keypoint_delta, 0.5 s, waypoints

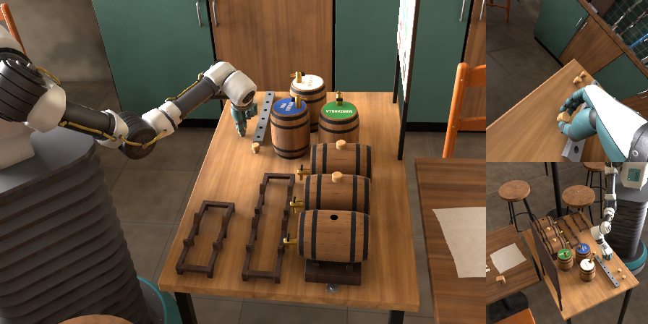R -90 889 1341, 0 100 0, -2 0 100, 16, tips 14 30 124, 25 60 126, 6 62 125, -10 40 61, -21 40 55. Base. Camera 918, -6 60 79, 100 10 0

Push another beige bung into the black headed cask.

R500475498501500514501500485t501512497i498492498m500495498r500501495l500500497 B500500500
